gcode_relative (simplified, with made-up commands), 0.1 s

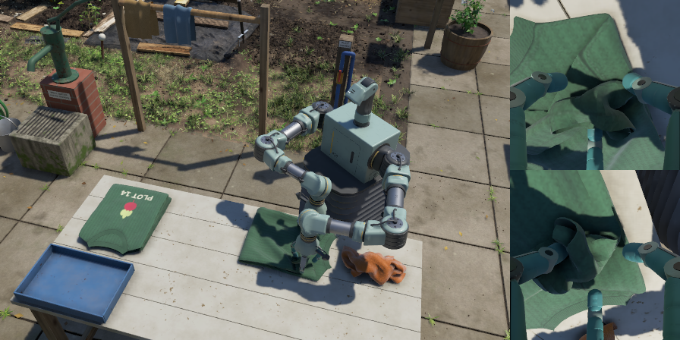R 364 120 41, 1 -1 -100, -93 37 -1, 65, tips 0 -40 147, 35 20 147, -35 20 147. L 508 234 40, 1 -2 -100, 79 62 0, 65, tips 0 41 147, 35 -20 146, -35 -20 147. Base. Camera 1313 986 1523, -44 -59 -68, -80 60 1

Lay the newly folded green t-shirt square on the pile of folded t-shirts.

T1 G91 G1 X-2.7 Y2.8 Z0.0 A0.4 B0.1 C0.0 S66.0
T2 G91 G1 X-2.4 Y3.7 Z0.0 A0.3 B0.1 C0.2 S65.5
